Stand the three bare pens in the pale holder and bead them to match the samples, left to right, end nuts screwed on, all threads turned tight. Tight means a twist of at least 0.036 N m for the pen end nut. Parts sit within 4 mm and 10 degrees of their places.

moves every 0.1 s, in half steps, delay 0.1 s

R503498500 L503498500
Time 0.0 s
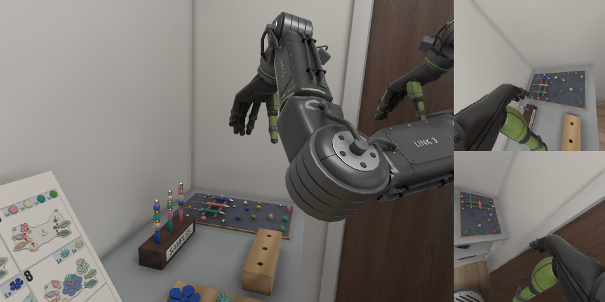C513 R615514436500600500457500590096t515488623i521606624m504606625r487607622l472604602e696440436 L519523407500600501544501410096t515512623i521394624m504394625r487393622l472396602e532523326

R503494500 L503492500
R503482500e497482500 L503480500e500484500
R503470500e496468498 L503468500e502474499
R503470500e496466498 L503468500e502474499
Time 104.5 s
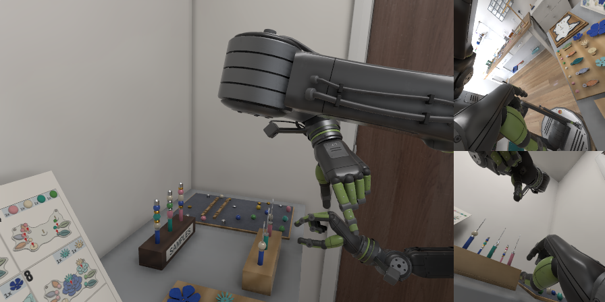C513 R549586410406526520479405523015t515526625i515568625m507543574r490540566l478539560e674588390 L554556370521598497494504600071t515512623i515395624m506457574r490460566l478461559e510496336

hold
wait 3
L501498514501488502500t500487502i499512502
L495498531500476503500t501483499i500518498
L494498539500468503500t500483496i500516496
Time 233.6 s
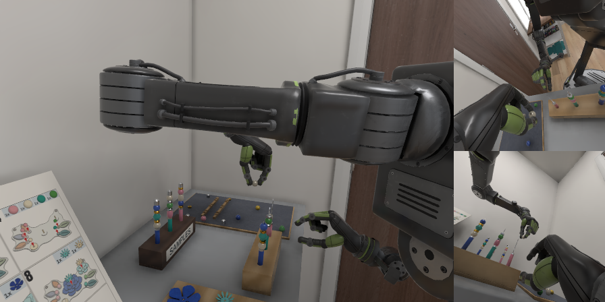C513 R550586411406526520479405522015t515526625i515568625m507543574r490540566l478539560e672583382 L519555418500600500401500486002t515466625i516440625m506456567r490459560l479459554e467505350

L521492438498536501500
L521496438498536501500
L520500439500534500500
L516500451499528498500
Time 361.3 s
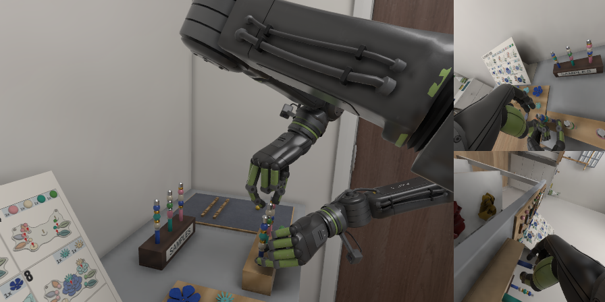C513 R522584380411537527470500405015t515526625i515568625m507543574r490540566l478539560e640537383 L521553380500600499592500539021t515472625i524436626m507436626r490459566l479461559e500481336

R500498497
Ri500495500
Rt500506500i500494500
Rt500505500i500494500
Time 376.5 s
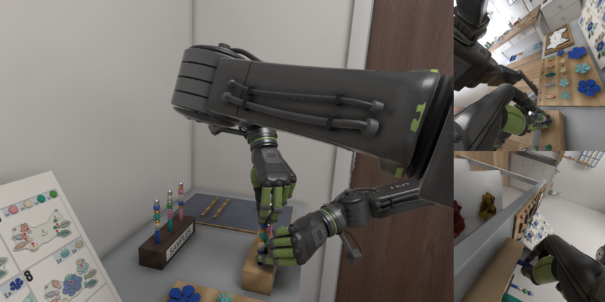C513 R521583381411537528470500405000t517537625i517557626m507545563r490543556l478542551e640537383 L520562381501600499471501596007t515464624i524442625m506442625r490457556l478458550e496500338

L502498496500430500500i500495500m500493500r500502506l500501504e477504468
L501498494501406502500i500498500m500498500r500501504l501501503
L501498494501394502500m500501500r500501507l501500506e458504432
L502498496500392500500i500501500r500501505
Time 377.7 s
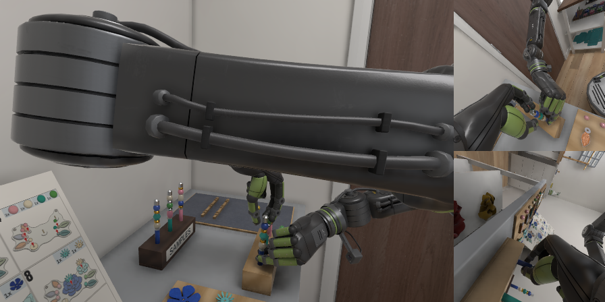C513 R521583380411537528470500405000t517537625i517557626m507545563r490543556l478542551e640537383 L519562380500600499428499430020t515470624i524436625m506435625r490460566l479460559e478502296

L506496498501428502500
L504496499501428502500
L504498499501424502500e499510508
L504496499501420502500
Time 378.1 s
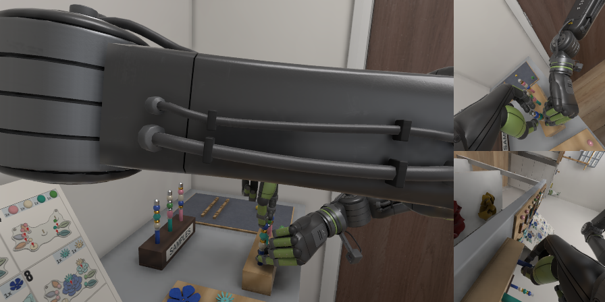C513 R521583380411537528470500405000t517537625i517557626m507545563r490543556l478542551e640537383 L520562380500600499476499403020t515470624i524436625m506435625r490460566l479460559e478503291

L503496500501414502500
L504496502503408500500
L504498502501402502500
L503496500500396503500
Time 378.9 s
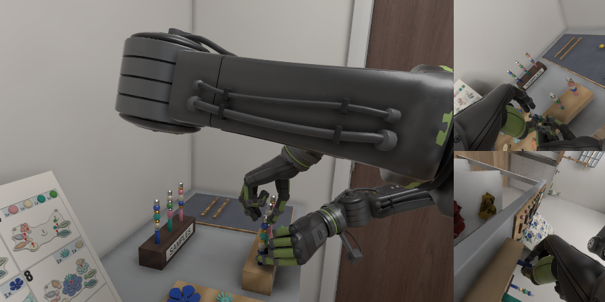C513 R521583381411537528470500405000t517537625i517557626m507545563r490543556l478542551e640537383 L520562381500600501593500463020t515470624i524436625m506435625r490460566l479460559e486499324

L502494499500404503500e556444563
L502494499498428501500
L500496497498454501500e522488524
L502498496498480501500
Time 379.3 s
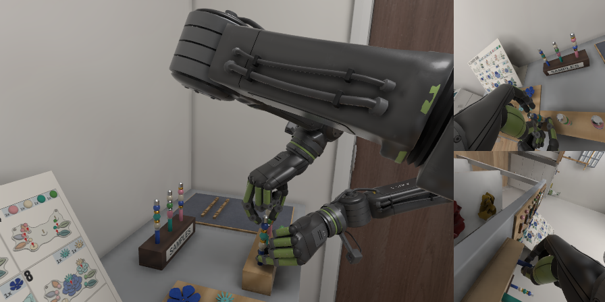C513 R521583381411537528470500405000t517537625i517557626m507545563r490543556l478542551e640537383 L520562381500600501597500525020t515470624i524436625m506435625r490460566l479460559e496491337

hold
hold
hold
L505498496t500496500i500505500m500505500
L508496494
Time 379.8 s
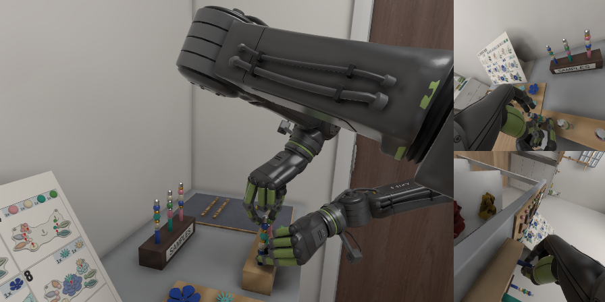C513 R521583380411537528470500405000t517537625i517557626m507545563r490543556l478542551e640537383 L520562380500600500592500539020t515470624i524436625m506435625r490460566l479460559e498489338

L508496494i500505500m500505500
Lt500497500i500506500m500505500
Lt500497500i500505500m500505500
Li500506500m500506500
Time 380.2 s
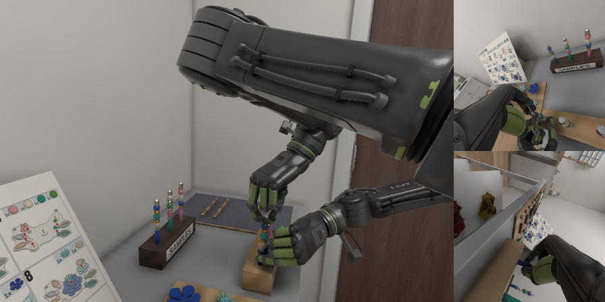C513 R521583380411537528470500405000t517537625i517557626m507545563r490543556l478542551e640537383 L521562380500600500592500539011t515467624i524441626m506441625r490460566l479460559e498489338

Lt500497500i499500499m500500499
L504498499500502500500t499500500i499501499m500502499
L503498500500522500500t500496499i499504499m500503498r500500499
L500498500500548500500t501493497i499507498m500507497r500500497l500500498
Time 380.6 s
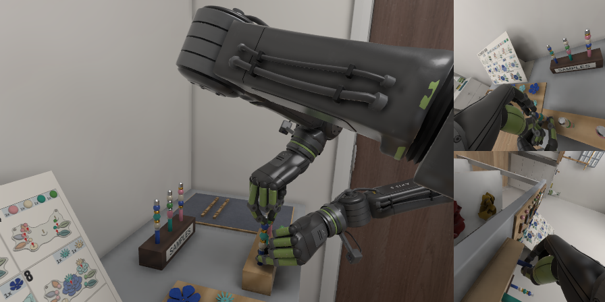C513 R521583381411537528470500405000t517537625i517557626m507545563r490543556l478542551e640537383 L521562380500600500592500538006t515464624i524443626m506443626r490460566l479460559e498489338

L500498500499576498500t501489496i499508497m500507497e476490463
L502496499499596498500i499506498r500500497l500500497
L502496499502604499500m499504499r500500497
L500496500500608497500l501499498
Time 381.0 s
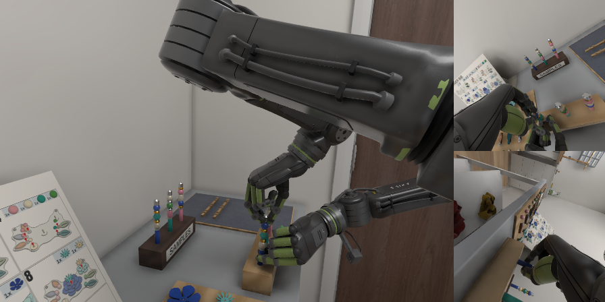C513 R521583381411537528470500405000t517537625i517557626m507545563r490543556l478542551e640537383 L521562380500600499599500486003t515464624i524447625m507446625r490460563l479460557e493488330

L499498498499608498500r500500497l501499498
L500498497500606500500
L500498497500602500500r500500497l500500498
L500498497500596500500
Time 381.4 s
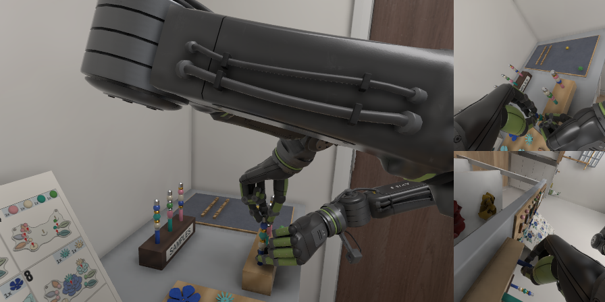C513 R521583381412537528470500405000t517537625i517557626m507545563r490543556l478542551e640537383 L520562380500600499558499418003t515464624i524447625m505446625r491460560l479459554e482494309

L499498498499588498500r499499498l500500498
L499498498499578496500
L500500500499572496500
L502500499499570498500t500490497r500499499l500499499
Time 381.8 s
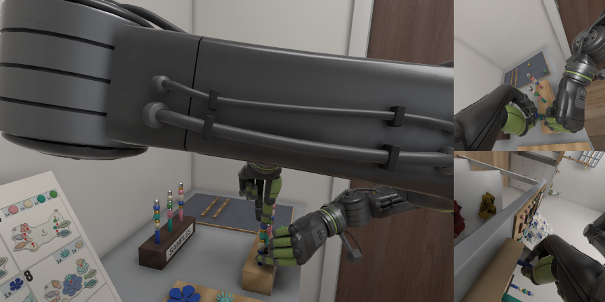C513 R521583381411537528470500405000t517537625i517557626m507545563r490543556l478542551e640537383 L520562380500600499494499400003t516464624i524446626m505446625r490459558l479459552e478500293

L502498499499570498500
L500498500499570498500
L500500500498572497500r500499499
L502498499498576497500
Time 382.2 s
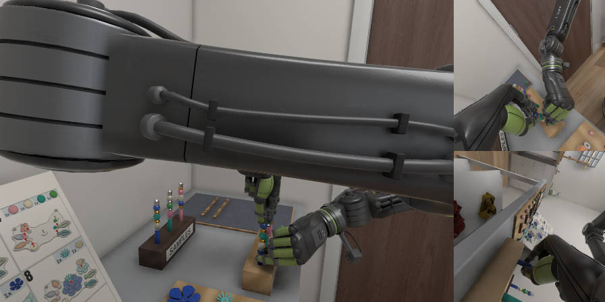C513 R521583381411537528470500405000t517537625i517557626m507545563r490543556l478542551e640537383 L520562380499600499450499414003t516464624i524446626m505446625r490458557l478459551e478501293

L504498499499580496500e507492554
L504498499498592497500
L503498500499602498500
Rt502515494 L504498502498608497500e528500600
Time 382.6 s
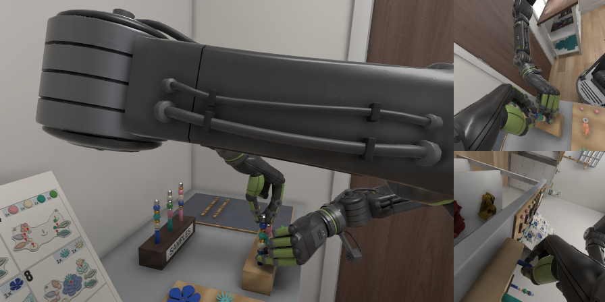C513 R521583381412537528470500405000t517537625i517557626m507545563r490543556l478542551e640537383 L519562380499600500406499465002t516463624i524446626m505446625r490458556l478458551e479500304

L506498501496608498500i498506497r500499500
L506498501497608500500e544496602
L504496499497610500500
L504496499497610500500e549496581
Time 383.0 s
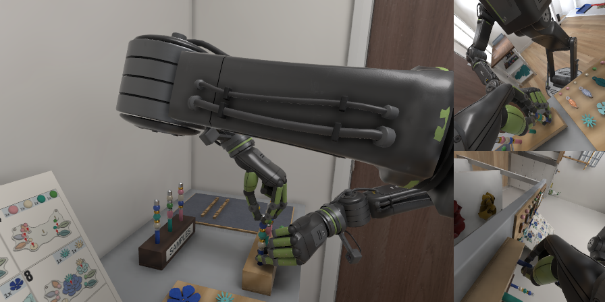C513 R521584381412537528470500405000t516536624i517557626m507545563r490543556l478542551e640537383 L519562381500600501410500544002t516463624i524446625m505446625r490457556l478458551e486500324

L506496501497606500500
L507496500497584500500
L506496498496558501500e527492530
L503496498498532501500
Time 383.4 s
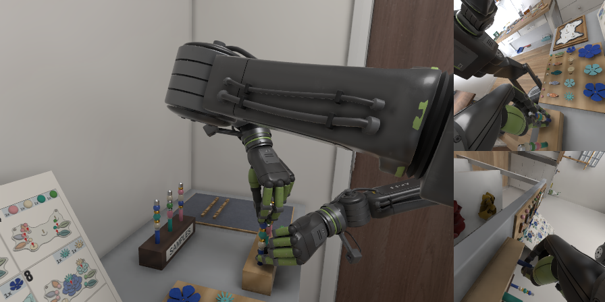C513 R521584381412537528470500405000t516536624i517557626m507545563r490543556l478542551e640537383 L519562381501600501459500591002t516463624i524446625m505446625r490457556l478458551e495499337

hold
hold
L503496498500498503500t499493498i499505498
L503496498500494503500t500497499i499502499m500501499
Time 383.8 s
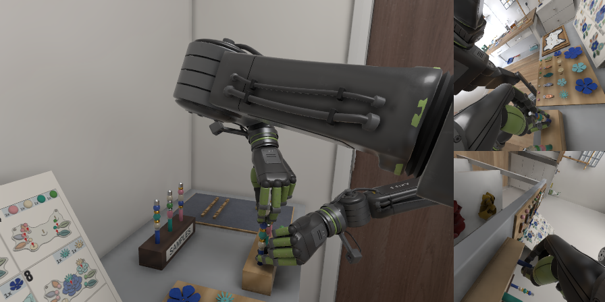C513 R521584381412537528470500405000t516536624i517557626m507545563r490543556l478542551e640537383 L520562381501600500478500597002t515463624i524446625m505446626r490457556l478458551e497498339

L504496499500490500500t500501500i500499500m500499500
L502496499500486500500t500503500i500497500m500497500
L503498498500474500500t500505500i500495500m500495500
L503498498500456500500t500507500i500491499m500491499r500500503l500501503
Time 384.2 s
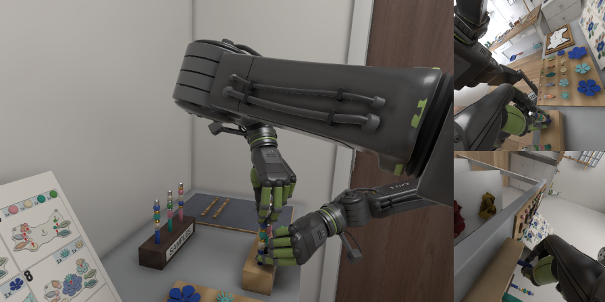C513 R521584381412537528470500405000t516536624i517557626m507545563r490543556l478542551e640537383 L520562381500600499471501596006t515465624i524444625m505443626r490457556l478458551e496498338

L500498497501430502500t500504501i500491500m501491500r500500504
L499498496501406502500i499492500m501493499r500501503l501503504e465504451
L501498494501394502500i499498500m501499500r500502506l501501504
L504498495501392502500i500501500m500502500l500501504
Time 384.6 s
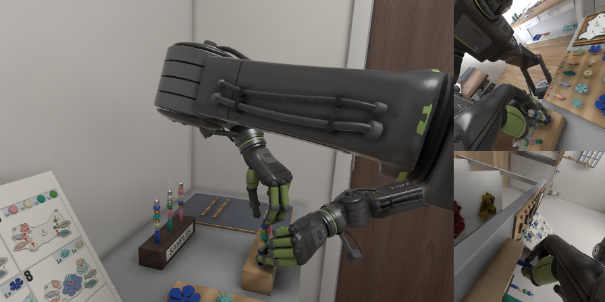C513 R521584381411537528470500405000t516537624i517557626m507545563r490543556l478542551e640537383 L519562381500600499435500576021t515470624i524435625m506435625r490457559l478459554e491499331

L504496495503394500500i500503500r499500503e461500415
L502496496503394500500r500500502l500500502
L505498496501392502500
L505498496501394502500l501500501
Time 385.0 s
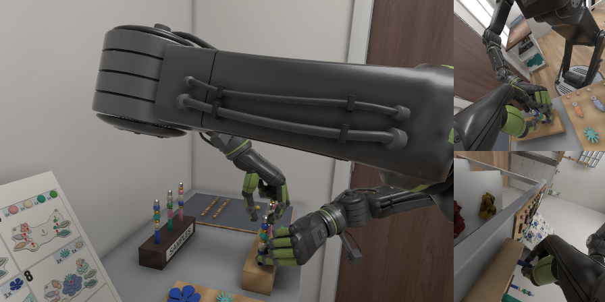C513 R521584380411537528470500405000t516537624i517557626m507545563r490543556l478542551e640537383 L519562381500600499400499495020t515470625i524436625m506435625r490459564l478461558e482500312

L505496496503406500500r500501501e487500423
L505496496503416500500
L505498496501420502500
L505498496501424502500
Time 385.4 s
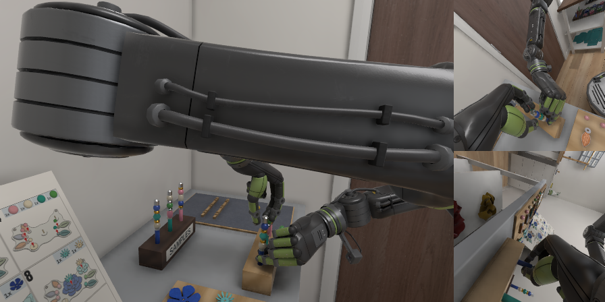C513 R521584380411537528470500405000t516537624i517557626m507545563r490543556l478542551e640537383 L519562380500600499423499436020t515470625i524436625m506436625r490460566l479461559e478500296

L504496499501428502500e498512484
L504498499501428502500e497518492
L504498499501424502500
L504496499501420502500
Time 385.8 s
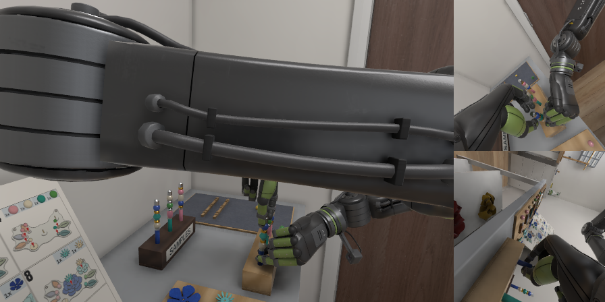C513 R521584380411537528470500405000t516537624i517557626m507545563r490543556l478542551e640537383 L520562380500600499469499405020t515470625i524436625m506436625r490460566l479461559e478503292

L503494500501414502500
L503496500501408502500
L504496502501402502500
L504498502501396502500e529476608
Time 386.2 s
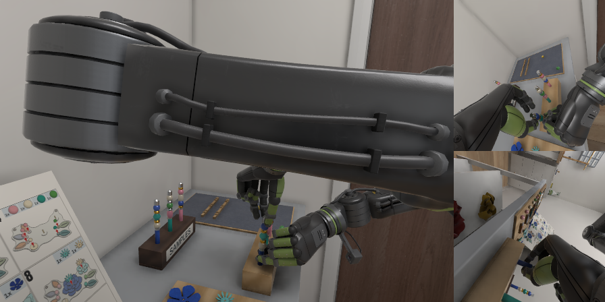C513 R521584380411537528470500405000t516537624i517557626m507545563r490543556l478542551e640537383 L520562380501600499539499408020t515470625i524436625m506436625r490460566l479461559e479501301

L503498500500392503500
L503498500500392503500e549484608
Rt504515495i501486494 L504498499500392503500e551480594
L503498498497392502500e557464582
